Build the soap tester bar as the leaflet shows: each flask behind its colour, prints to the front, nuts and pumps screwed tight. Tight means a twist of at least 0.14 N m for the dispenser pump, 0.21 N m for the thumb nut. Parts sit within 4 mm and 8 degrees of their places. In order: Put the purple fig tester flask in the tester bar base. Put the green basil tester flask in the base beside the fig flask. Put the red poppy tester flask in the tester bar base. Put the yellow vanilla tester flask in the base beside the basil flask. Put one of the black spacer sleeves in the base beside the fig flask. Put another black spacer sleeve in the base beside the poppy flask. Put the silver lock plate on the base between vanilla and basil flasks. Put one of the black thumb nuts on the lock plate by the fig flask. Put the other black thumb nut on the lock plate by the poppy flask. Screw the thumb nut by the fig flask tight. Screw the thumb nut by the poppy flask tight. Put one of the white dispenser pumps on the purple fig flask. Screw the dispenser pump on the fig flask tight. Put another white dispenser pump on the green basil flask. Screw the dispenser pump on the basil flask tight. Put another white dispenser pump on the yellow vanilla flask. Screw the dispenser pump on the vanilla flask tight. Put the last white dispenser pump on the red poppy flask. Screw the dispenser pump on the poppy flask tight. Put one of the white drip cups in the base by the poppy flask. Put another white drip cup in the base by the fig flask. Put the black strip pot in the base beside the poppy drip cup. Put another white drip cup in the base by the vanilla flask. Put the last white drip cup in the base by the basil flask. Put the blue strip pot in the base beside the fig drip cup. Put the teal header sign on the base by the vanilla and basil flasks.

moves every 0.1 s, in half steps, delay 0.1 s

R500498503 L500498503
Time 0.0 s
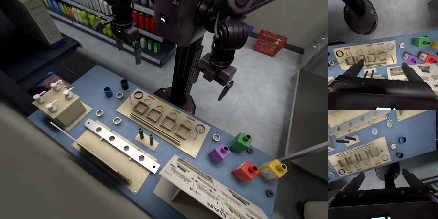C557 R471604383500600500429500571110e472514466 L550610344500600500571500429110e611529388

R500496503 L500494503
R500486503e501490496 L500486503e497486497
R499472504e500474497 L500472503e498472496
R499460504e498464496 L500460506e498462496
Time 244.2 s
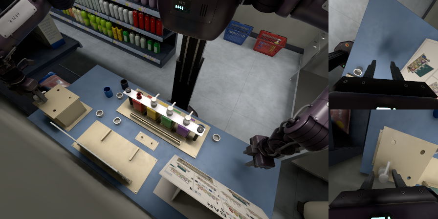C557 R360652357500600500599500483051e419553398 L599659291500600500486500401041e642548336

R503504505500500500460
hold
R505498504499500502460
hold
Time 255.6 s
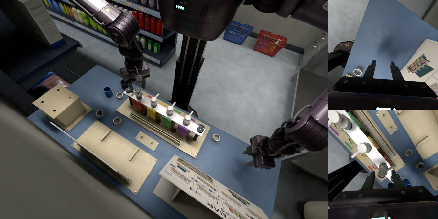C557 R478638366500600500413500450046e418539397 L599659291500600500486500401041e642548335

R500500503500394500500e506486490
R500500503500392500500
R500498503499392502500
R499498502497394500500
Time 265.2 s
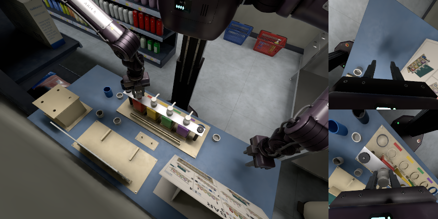C557 R478650366500600500596500527032e421540391 L599659291500600500486500401041e642548335

R499498502500592500500
R499500504500608500500
R499500504500608500500e495518509
R499500502500608500500
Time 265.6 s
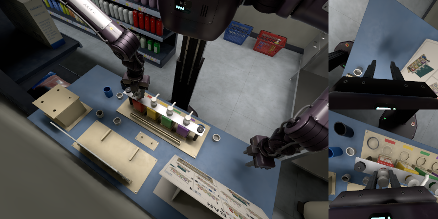C557 R478650366500600500596500473032e420543393 L599659291500600500486500401041e642548336

R499500502502608501500
R499500502502608501500
R497500503499608502500e499512504
R497500503499608502500
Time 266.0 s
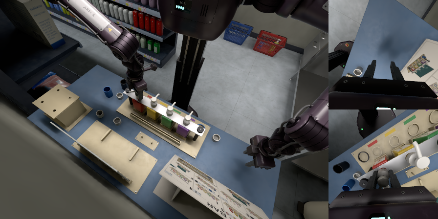C557 R478650366501600501546500411032e419547396 L599659291500600500486500401041e642548335

R497500503502608501500
R497500503502610501500
R497500503500610500500e500514506
R497500503500608500500
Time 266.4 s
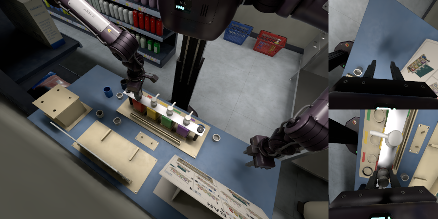C557 R478650366500600500466500406032e419551398 L599659291500600500486500401041e642548335

R499500502500608500500
R499500502502608501500
R497500503502606501500e500514503
R499500504500598500500
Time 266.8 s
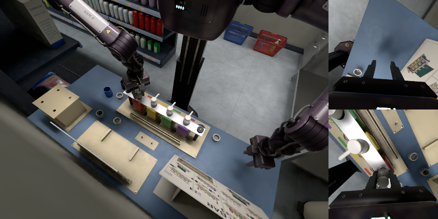C557 R478650366501600500408501461032e418555400 L599659291500600500486500401041e642548335

R499498504499584502500
R497498503500560500500
R497498503500538500500e500496497
R497500503500520500500
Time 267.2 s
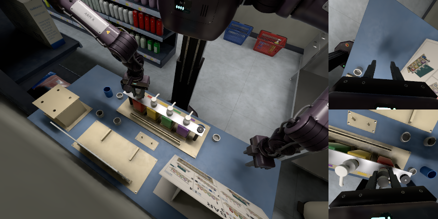C557 R478650366500600500402500520032e418557401 L599659291500600500486500401041e642548336

hold
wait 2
R499500502500502500513
hold
hold
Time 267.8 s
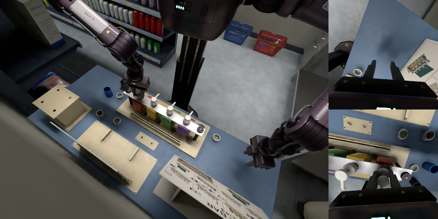C557 R478650366500600500404500528032e418556401 L599659291500600500486500401041e642548335

hold
hold
hold
R499498504
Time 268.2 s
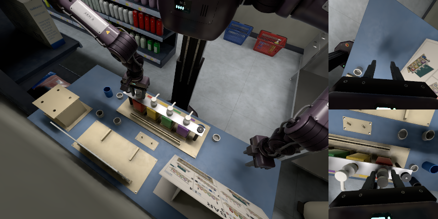C557 R478651365500600500404500529045e418556401 L599660291500600500486500401041e642548335

hold
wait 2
R500476503
R500448503e498466493
R499424502e498434487
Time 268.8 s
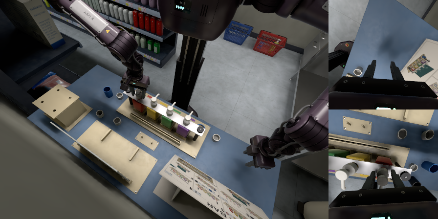C557 R478649366501600500404500529045e418555401 L599659291500600500486500401041e642548336

R499412502e498412487
R499422504e502418491 Le497502497
R499442504e507438495
R499470504e504468498
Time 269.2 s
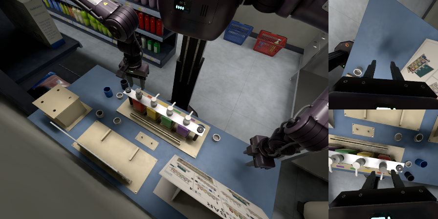C557 R478631366500600500404500529045e417539399 L599659291500600500486500401041e642548336

hold
R499498502500500500500
R499500502
hold
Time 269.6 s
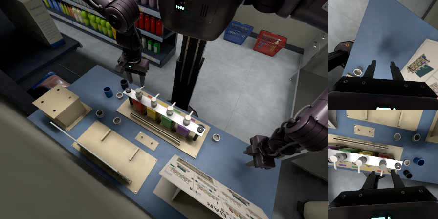C557 R478628366500600500404500529045e417535399 L599659291500600500486500401041e642549336

hold
hold
R500500503
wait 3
B493505496
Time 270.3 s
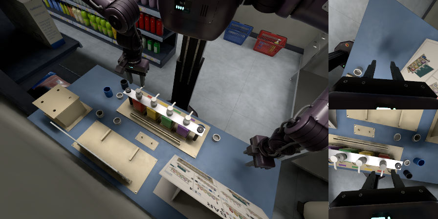C557 R478628366500600500404500529045e417535399 L599659291500600500486500401041e642549336

R500498503 B482513489
R505496507 B469521481
B460527476
B454531472
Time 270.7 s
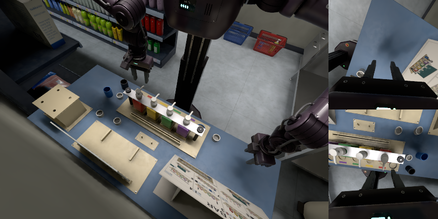C557 R484628374501600500406501533045e424535408 L602660295500600501482501402041e647549338

B453532471
B456530473
B463526477
B474519483
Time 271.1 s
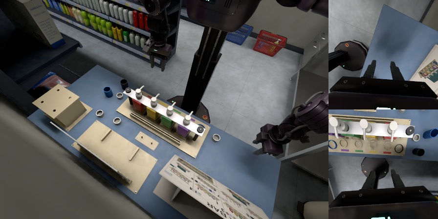C557 R503627393500600500409500541045e444535431 L614659303499600500474500404041e660549342

B486510491
hold
hold
hold
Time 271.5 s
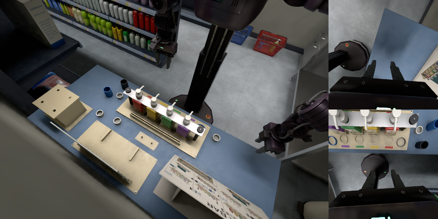C557 R507628396500600500410500543045e452535439 L616660305500600500471500404041e665549342

hold
hold
hold
hold
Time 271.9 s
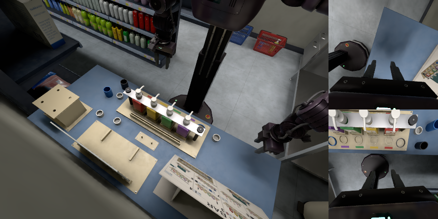C557 R507628396500600500410500543045e452535438 L615659305500600500471500404041e665549342

hold
hold
hold
R477510499496484502500 L481502513501492508503
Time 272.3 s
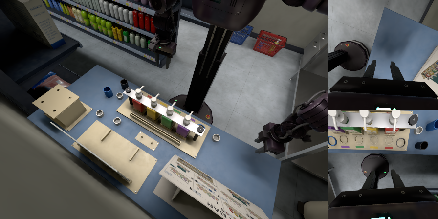C557 R507628396500600500410500543045e452535439 L615660305500600500471500404041e665549342

R451522495489466504504 L462508525504482517506
R428534491483450504500 L443512535505474525500
R413542491482438503507 L427512542505468531511
R407546488480434501500 L421514543503466534500
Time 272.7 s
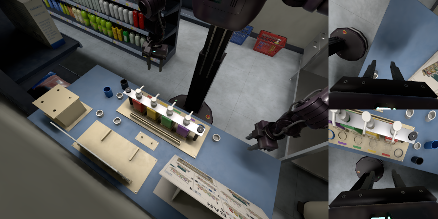C557 R495634394499600491401501515052e449537448 L606662310485599502486500401043e666550343

R407544486479434500500e498512585 L421514540501466535500
R410546485479434497500 L423514537500466534504
R412548485478430495500 L427514535497468534500
R411556487478426492504 L434516533495472530500
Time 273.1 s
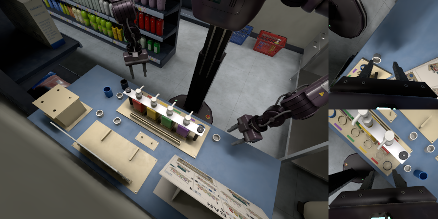C557 R475644391509597478406501466052e448541467 L588665318461592495512500401056e668553346

R410564488479424487500 L451520526496484517500e482518490
R417570489482424484500e497530439 L467524517499494507500
R427570493486430485500 L483524507
R437566496488438487500 L499522504500500500500
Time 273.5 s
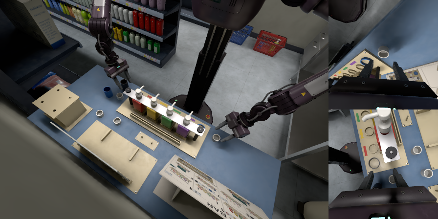C557 R456659388533591477440502420056e448545463 L579670323452587489523500403056e666557345

R450550497489450488500 L504510501
R466538500494464492500
R483528501498480496500
R496524502
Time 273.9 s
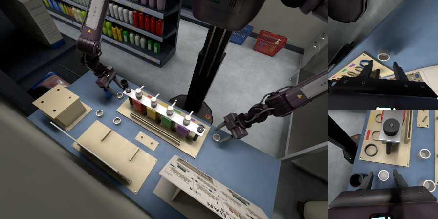C557 R446670387547587485470500405056e451554444 L579672323452587489523500403056e665558344

R500514503499500502500
R502504501
hold
hold
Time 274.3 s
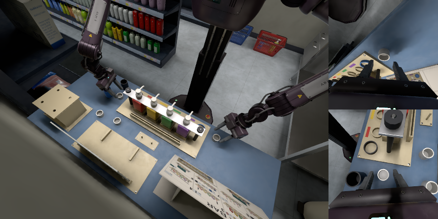C557 R446673387548587486471500404056e453557441 L579672323452587489522500403056e665558344

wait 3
L503498500
hold
R502496501
hold
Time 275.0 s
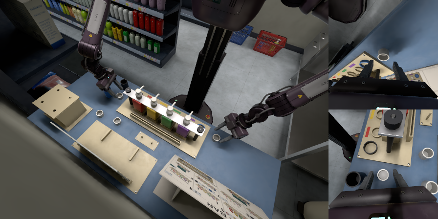C557 R446673387548587486471500404056e453557441 L579672322452587489522500403056e665558344

hold
R499516504 L500516500e482506493
R498530506 L499532502e475514489
R499534504 L499536502
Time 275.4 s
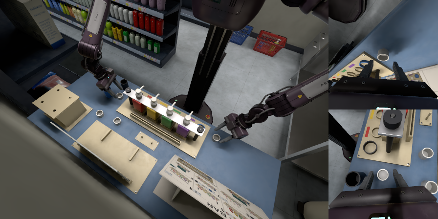C557 R445674387547587486471500404056e453558440 L579674322452587489523500403056e664559344

R500532503500500500460 L502530501500500500460
R502516501500500500460 L500516500499500502460
R503504503500500500460 L500504503500500500460
L503498503
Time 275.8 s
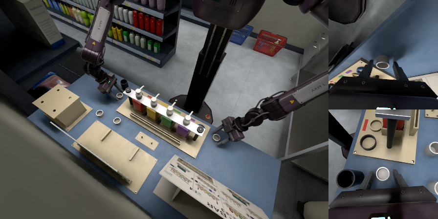C557 R445680387548587486471500404056e456564437 L579680322451587489522500403056e660562343

R500498503500500500460
R502498501500500500463 L502498501499498502460
R502498501 L500500500499498502490
L502500501500500500490
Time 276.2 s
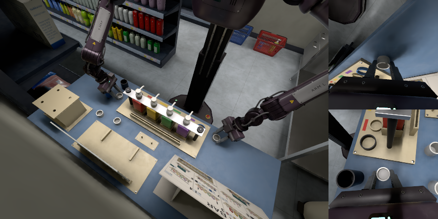C557 R445680387548587486471501404036e456564437 L579680322451587489523500403037e661562343

L502500501500500500490
hold
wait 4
R508480499500508500500 L493482505500498500500
R520466499500520500500e479478545 L484464510500492500500
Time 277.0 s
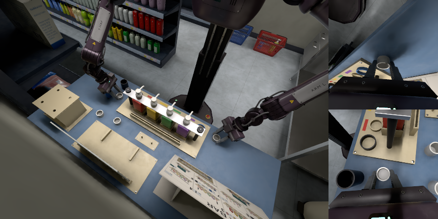C557 R445680387548587486471501404036e456564436 L579680322451587489523500403036e661562343

R544464504500540500500e473480593 L462460523498482499500
R564470508500560500500 L440466538500472500500
R576472510499574502500 L421468546500464500500
R586472513497584500500 L413468549500460500500e442534479
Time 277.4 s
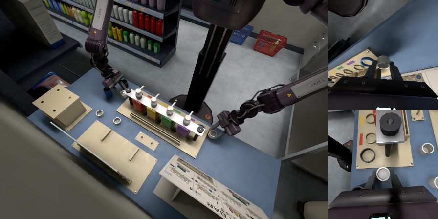C557 R454674387541587473444501417036e451559456 L571673326454587482536500407036e660562343

R591472505498592499500 L410470549500460500500e427540477
R592474492498596499500 L413472546500462500500e421546482
R580478471498592499500 L428484541500466500500e423550492
R563480449500588500500 L446498532500472500500
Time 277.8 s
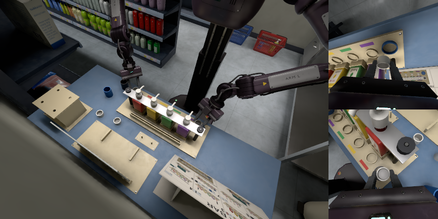C557 R473668388515587453404500471036e452558477 L551666337461587469562500421036e646570338

R550490448500574500500 L467514519500482500500
R541502464499558502500 L488522508
R528514482499538502500 L499524504
R515522497500518500500 L503524503
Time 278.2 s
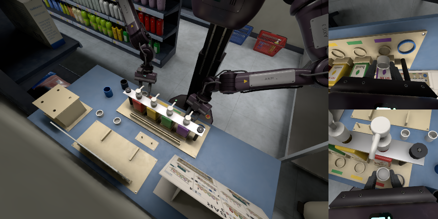C557 R484666378487587452404500526036e453567468 L542669341466587464573500431036e636578339

R506524502500506500500 L503516503
R500524503
R500516500
R502508501 L500500500500498500500
